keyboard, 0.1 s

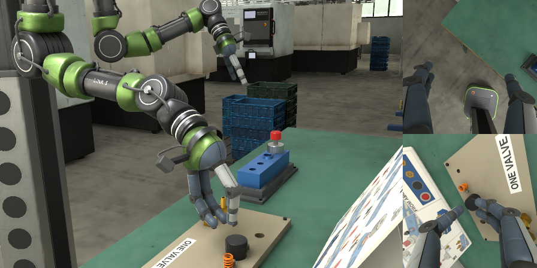R 27 311 620, 28 92 -26, -57 38 73, 20, tips 0 -19 146, 12 18 147, -12 18 147. L 122 178 1344, 37 93 7, 9 4 -100, 126, tips 0 75 145, 12 -74 147, -12 -74 147. Base. Camera 397, -1 26 97, 100 3 0

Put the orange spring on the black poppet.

R> a3 s7 x1
